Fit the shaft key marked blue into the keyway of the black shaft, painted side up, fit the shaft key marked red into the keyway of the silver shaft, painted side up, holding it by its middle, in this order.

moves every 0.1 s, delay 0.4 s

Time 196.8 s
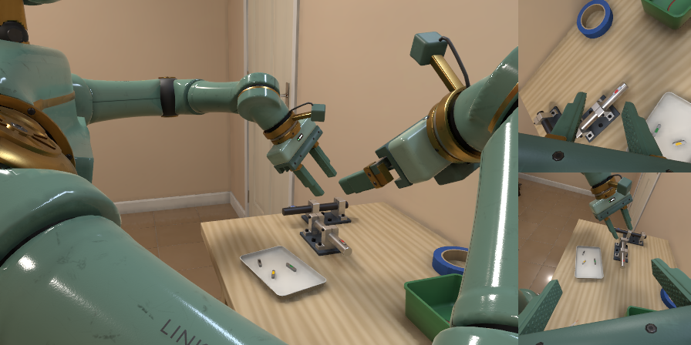C517 R535535377474546585580461546110e516550281 L532565444561579509446550432045e446527490

hold
hold
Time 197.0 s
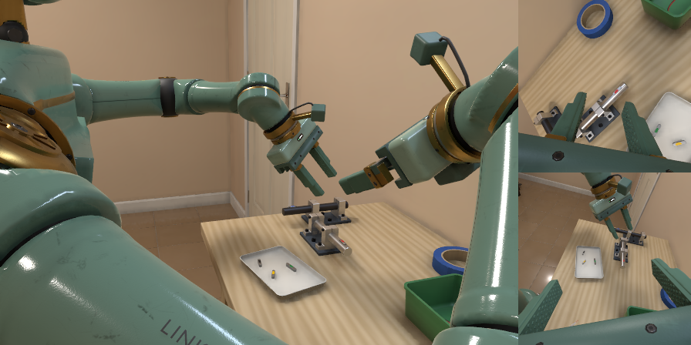C517 R535535377474546585580461546110e516550281 L532565444561579509446550432045e446527490

hold
hold
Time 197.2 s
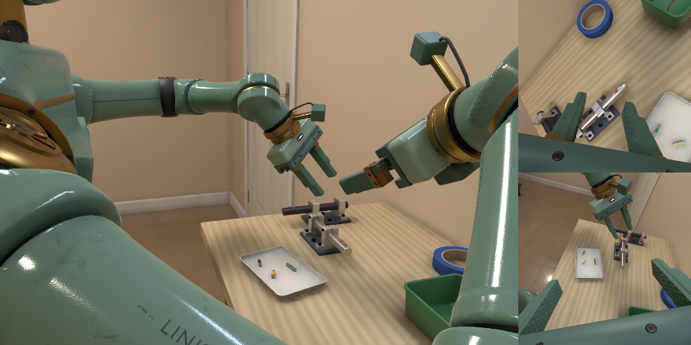C517 R535535377474546585580461546110e516550281 L532565444561579509446550432045e446527490

done
